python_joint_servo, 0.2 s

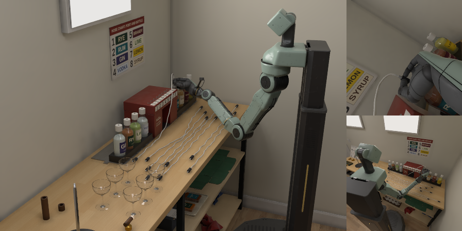R joints 45 25 93 36 -26 63, 692 -462 228, 98 13 14, 13 -99 -1, 2, tips 22 41 128, 24 69 130, 8 54 75, -14 52 67. Torso joints 516. Base. Camera 155 2368 1125, 17 -91 -37, -98 -19 0
arm.servo_j([0.780, 0.430, 1.617, 0.631, -0.448, 1.107])
arm.gripper.move(0.002)
arm.move_thumb(0.022, 0.041, 0.128)
arm.move_index(0.024, 0.069, 0.130)
arm.move_middle(0.008, 0.054, 0.075)
arm.move_ring(-0.014, 0.052, 0.067)
torso.move(0.516)
base.move(0.000, 0.000, 0.000)

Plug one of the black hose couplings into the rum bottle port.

arm.servo_j([0.780, 0.425, 1.602, 0.663, -0.426, 1.078])
arm.gripper.move(0.000)
arm.move_thumb(0.023, 0.045, 0.127)
arm.move_index(0.025, 0.064, 0.128)
